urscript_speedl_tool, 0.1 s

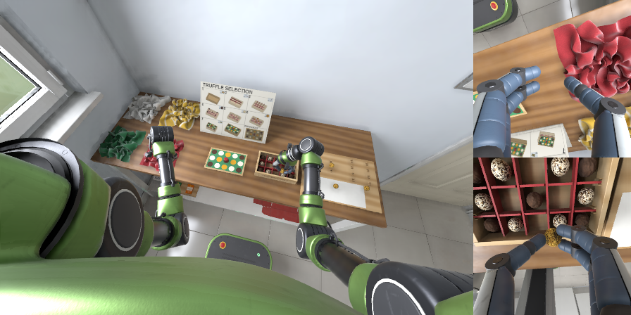R 237 821 392, 4 100 -1, 98 -4 -19, 14, tips 0 -16 145, 12 14 146, -12 15 146. L -340 767 446, 0 100 0, -81 0 59, 32, tips 0 25 145, 12 -24 146, -12 -24 147. Base. Camera 1709, 0 87 49, 100 0 0

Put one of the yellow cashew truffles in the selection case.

speedl(in_tool([0.002, -0.036, 0.022, 0.02, -0.03, -0.05]), a=5) # right
rq_move(255) # right
set_thumb([0.000, 0.000, 0.000]) # right
set_index([0.000, 0.000, 0.000]) # right
set_middle([0.000, 0.000, 0.000]) # right
speedl(in_tool([0.000, 0.000, 0.000, 0.00, 0.00, 0.00]), a=5) # left
rq_move(191) # left
set_thumb([0.000, 0.000, 0.000]) # left
set_index([0.000, 0.000, 0.000]) # left
set_middle([0.000, 0.000, 0.000]) # left
set_base([0.000, 0.000, 0.00])
